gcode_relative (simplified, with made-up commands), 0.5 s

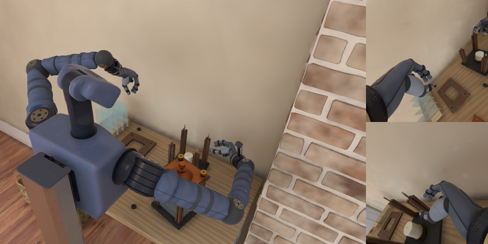R 620 -242 1002, -4 94 -34, 100 2 -5, 38, tips 15 20 124, 24 73 126, 6 74 126, -10 40 65, -21 39 59. L 496 167 1235, 6 -2 -100, -96 28 -6, 11, tips 15 -34 124, 24 -59 125, 6 -59 125, -10 -40 66, -21 -39 60. Base. Camera -450 -606 1994, 71 36 -61, 51 -86 7

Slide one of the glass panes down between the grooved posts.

T1 G91 G1 X-24.1 Y-25.6 Z73.1 A-17.5 B-4.2 C4.5 S37.9
T2 G91 G1 X23.2 Y82.9 Z-75.2 A0.2 B-1.1 C7.1 S10.5
